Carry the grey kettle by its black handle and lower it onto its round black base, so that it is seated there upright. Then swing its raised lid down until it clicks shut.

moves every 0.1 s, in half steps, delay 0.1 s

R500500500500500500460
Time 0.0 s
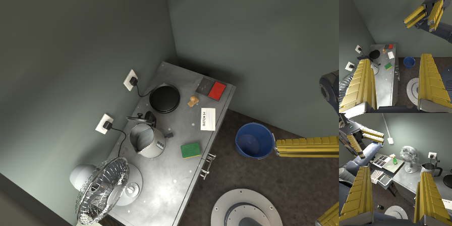C568 R542601249410533472483534593110e611648318 L504596216529551581594502465110e422622169

R494510508501500498460
R484524523503502499460
R471544541505504498460
R458562557507504495460
R451574567508506493460
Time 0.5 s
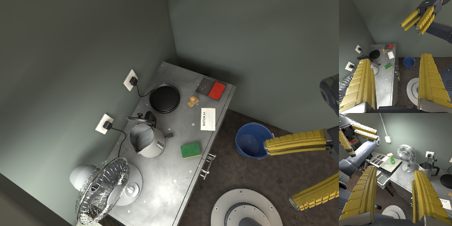C568 R536609257410536474485531594075e616657317 L504596216529551581594502465110e422622169

R449578571510506494468
R448576568510506494500
R448578570510506494500e517550484
R448578568510506494500
R447578567510506494500
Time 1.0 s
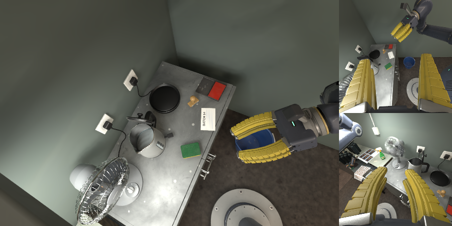C568 R522629275412543481491524597044e623671313 L504596216529551581594502465110e422622169

R447576567508506493500
R445576566508506493500
R445576566508506493500
R445576566510506494500
R444578564508506493500
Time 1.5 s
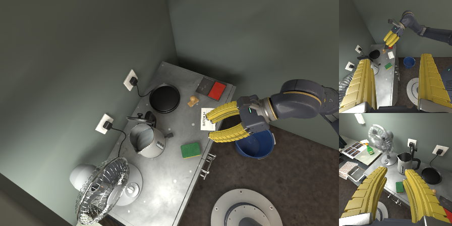C568 R507650292414549488496517598044e622678310 L504596216529551581594502465110e422622169

R442578563508506493500
R440578562508506493500e469524487
R441578560508506493500
R440578558508506493500
R438578558508506493500
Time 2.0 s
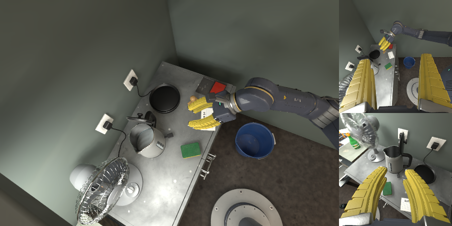C568 R490673310418556496502510600044e615683307 L504596216529551581594502465110e422622169

R435578555508504493500
R434578552508504493500
R432578547506506492500
R431578544506506492500
R430574539506504492500
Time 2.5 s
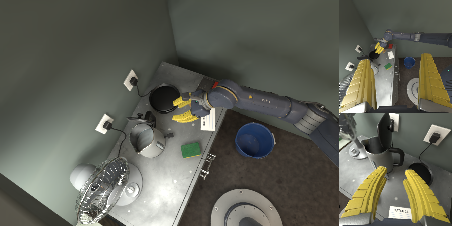C568 R473694323422562501505504600044e600685303 L504596216529551581594502465110e422622169

R429572532506504492500
R436560522505504494500e431506473
R453544515504504496500
R473524509
R487506503
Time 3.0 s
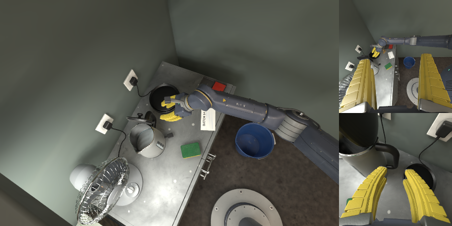C568 R461707328425566505507501600044e586685298 L504596216529551581594502465110e422622169

hold
R498498499
hold
R488508501501500503500
R472522502502500505500
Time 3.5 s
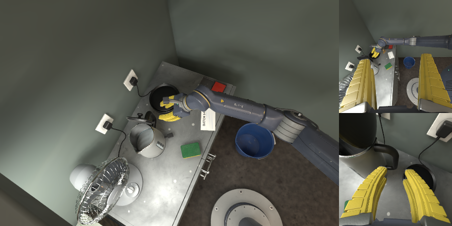C568 R459708328424565505507500600044e585686297 L504596216529551581594502465110e422622169

R454534502500502509500
R443538503501502512500
R443532503502502510500
R447524503
R456514503501500503500
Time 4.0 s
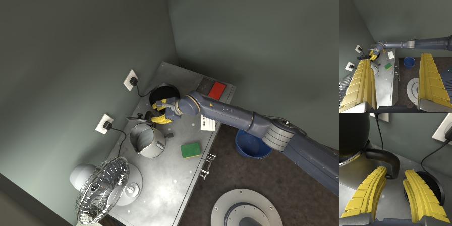C568 R447716328420560506508500600044e572687289 L504596216529551581594502465110e422622169

R461508503
R474506503
R488502501
hold
R501500503500502500460
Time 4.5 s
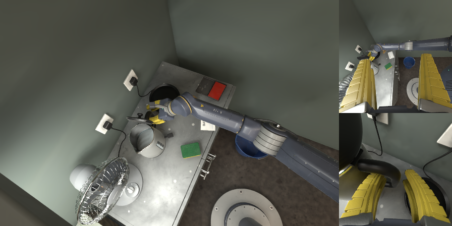C568 R441717329420559506508500600044e566684287 L504596216529551581594502465110e422622169

R500500500500500500460
R500500500500500500460
hold
R500500500500500500465
hold
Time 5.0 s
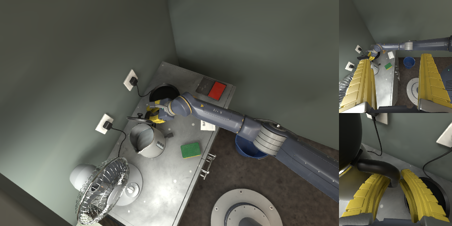C568 R441717329420559506508500600021e566684287 L504596216529551581594502465110e422622169

hold
hold
R498486504497500501500
R499470506495500502500
R500446509489500504500
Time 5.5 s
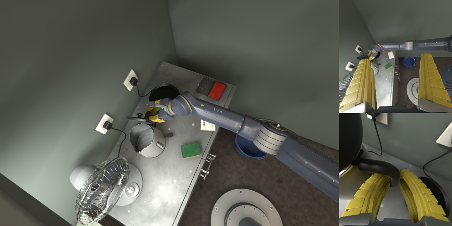C568 R441715329420559506508501600020e566683287 L504596216529551581594502465110e422622169

R501432507487500505500
R501436503482500505500
R503444499482500505500
R504466500
hold
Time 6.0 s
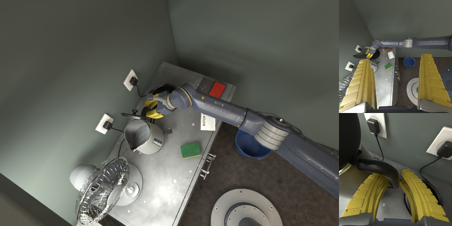C568 R441703331419558503508506599022e566677291 L504596216529551581594502465110e422622169

hold
hold
R503492499487500503500
R503492499485500504500
R506490505484502505500
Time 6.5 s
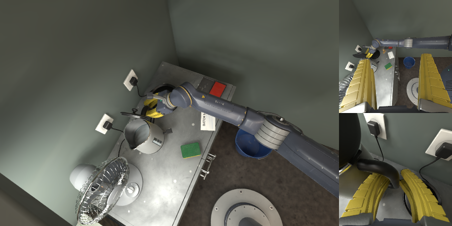C568 R441703331418558501508509599022e566677291 L504596216529551581594502465110e422622169

R515484514484506505500
R528478534486510506500
R540472553486516506500e530510515
R551472568486524506500
R558478578486530506500
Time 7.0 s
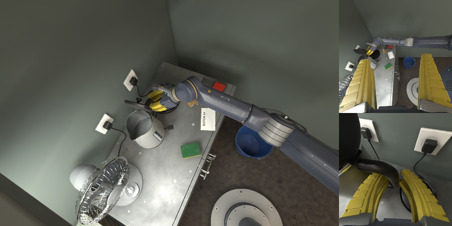C568 R450699344417555511522514596022e572679294 L504596216529551581594502465110e422622169

R562486582488532505500
R565492586491534505500
R565492586492536503500
R563492585491536505500
R564496583493534505500e533502514
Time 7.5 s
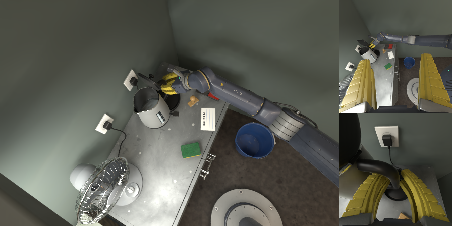C568 R467698367425555536551516584022e582680299 L504596216529551581594502465110e422622169

R561504579493534505500e533494519
R553514573493530505500e528492516
R539524557495522506500e513500506
R526532537493514505500e504510497
R514530521e501512494
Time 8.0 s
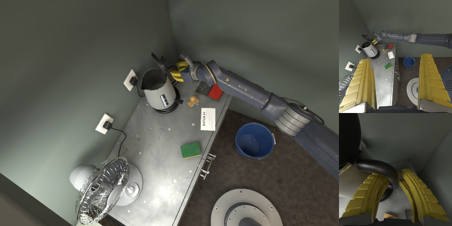C568 R478705383434556550568515572023e586679301 L504596216529551581594502465110e422622169

R506514510494502508500e502510496
Re507508499
R501494498
hold
R501494498496500509500
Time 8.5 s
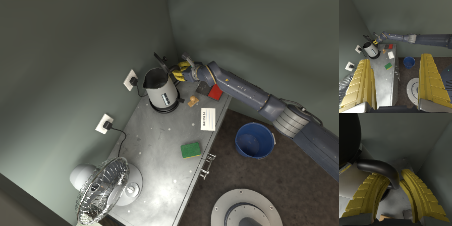C568 R478707384434556551568515572023e585679301 L504596216529551581594502465110e422622169

hold
R502492496
R502492496493500510500
hold
R501494498495500511500
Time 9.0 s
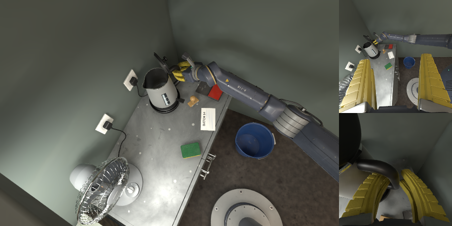C568 R478707384434555551568516572023e585680300 L504596216529551581594502465110e422622169

hold
hold
R501502494497500510500
R502510492499500511500
R503514495500500509500
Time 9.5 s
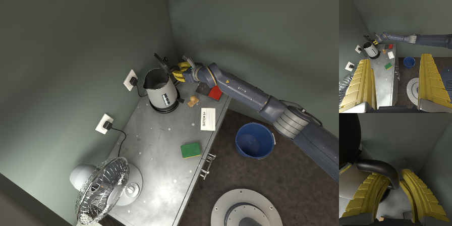C568 R478710383433552552568515572023e586683299 L504596216529551581594502465110e422622169

R502508496
R502508496
R502508496
R501504498
hold
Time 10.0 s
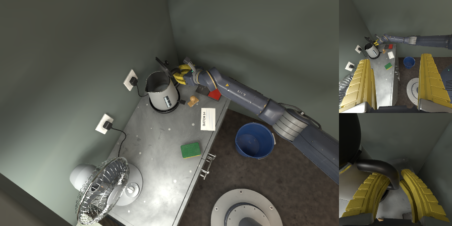C568 R478713383433551553568514572023e586684298 L504596216529551581594502465110e422622169

hold
hold
R502494496
R499500497500500500515
hold
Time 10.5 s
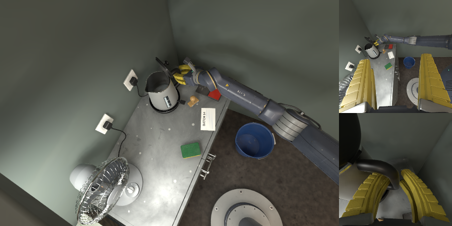C568 R478712383434552554568511573023e585684298 L504596216529551581594502465110e422622169

hold
hold
hold
hold
R508502493
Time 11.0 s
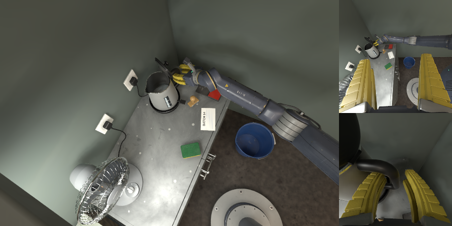C568 R478713383433551553568514572044e586684298 L504596216529551581594502465110e422622169

R521506484e536518504
R537508474
R548500466
R541476467
R526442479
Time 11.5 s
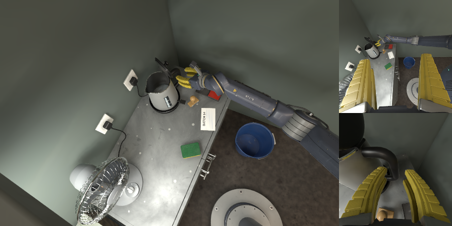C568 R487711376433551553568514572044e599691299 L504596216529551581594502465110e422623169

R503414495501496494500
R484404505500492487500e489414546
R473400514501488480460e474382552
R469404518501486476460e462366546
R464414523500488478460e444378528
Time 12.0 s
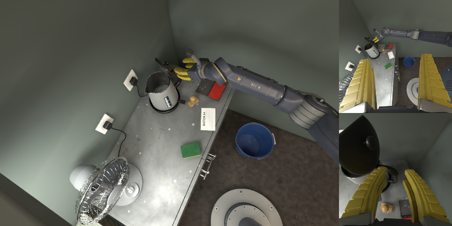C568 R483688378436559549563505577044e596669310 L504596216529551581594502465110e422622169

R457424528499490484500
R459444529500494491464
R468464524
R481480515
R490492506500500500500
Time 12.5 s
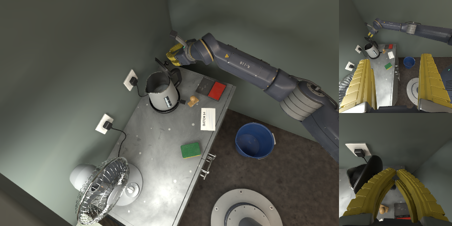C568 R474674384438564546560500580000e581651309 L504596216529551581594502465110e422622169

hold
hold
hold
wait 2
R487502487
R473502473
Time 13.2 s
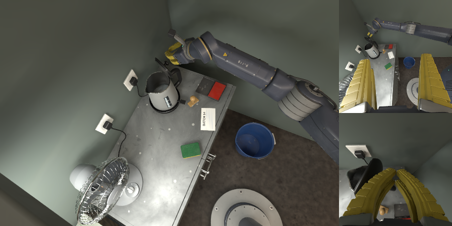C568 R473674383438564546560500580000e580651309 L504596216529551581594502465110e422622169

R461498465
R458496464
R457500461
R455506460e474490489
R459514462
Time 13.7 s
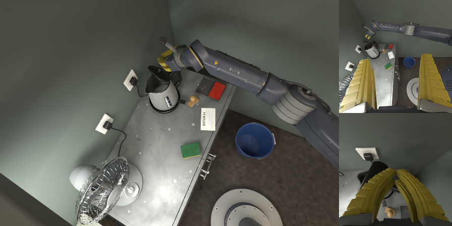C568 R463674374438564546560500580000e574650305 L504596216529551581594502465110e422622169

R460518464
R462528463e474504485
R465530467e478500487
R473530473
R480528481
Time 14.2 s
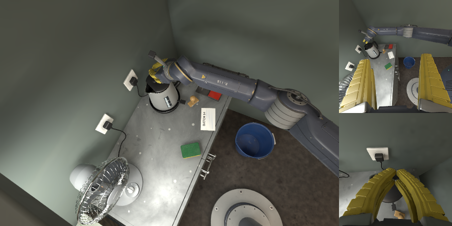C568 R453681365438564546560500580000e567651302 L504596216529551581594502465110e422622169

R488528488
R491524491
R494530490
R492534489
hold
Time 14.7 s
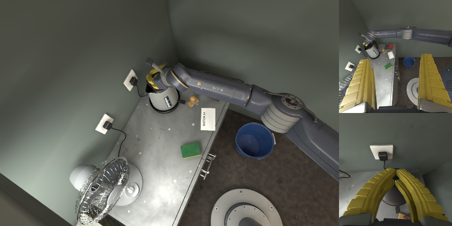C568 R451684363438563546560500580000e566653300 L504596216529551581594502465110e422622169

hold
hold
hold
R500500500
R504474496
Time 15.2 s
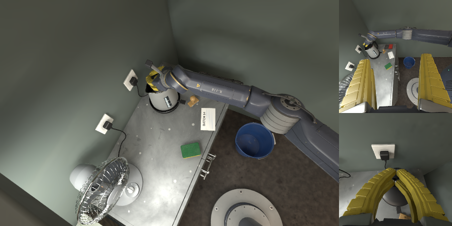C568 R450685362438564546560500580000e566653300 L504596216529551581594502465110e422622169

R522446482e540472531
R551434465500500500540e575462551
R571444450500500500540e595468556
R577460444498500499540
R563472453498500499540
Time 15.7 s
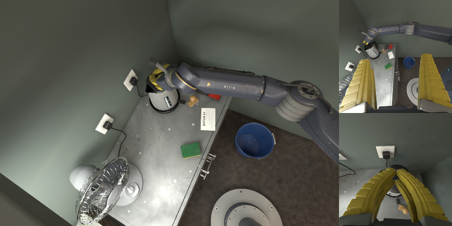C568 R461673354438564547560500580004e584646311 L504596216529551581594502465110e422623169

R545482468498498499540
R524492483498498499540
R510496494498500499540
R500498500500500500540
R499500502500500500540
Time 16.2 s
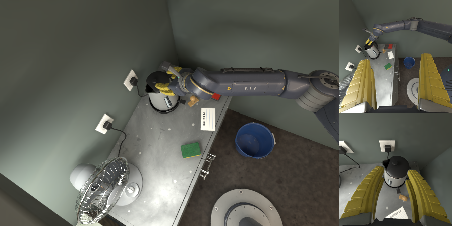C568 R469669348438564546560500580070e591645314 L504596216529551581594502465110e422622169

R500500500500500500533
hold
hold
hold
hold
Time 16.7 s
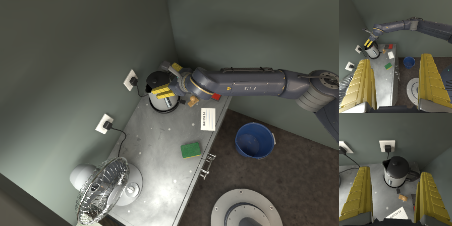C568 R469669348438564546560500580110e591645314 L504596216529551581594502465110e422622169

hold
hold
hold
hold
hold
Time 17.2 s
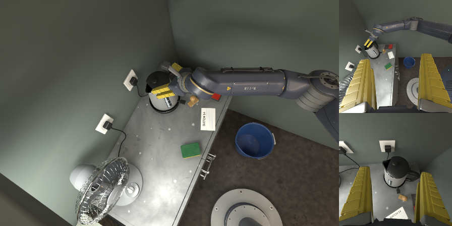C568 R469669348438564546560500580110e591645314 L504596216529551581594502465110e422622169

hold
hold
hold
hold
hold
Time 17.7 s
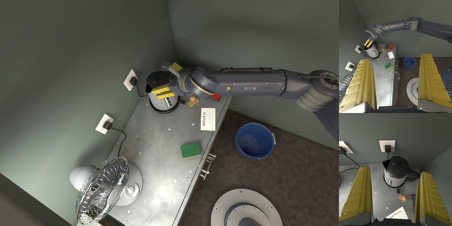C568 R469669348438564546560500580110e591645314 L504596216529551581594502465110e422622169

done
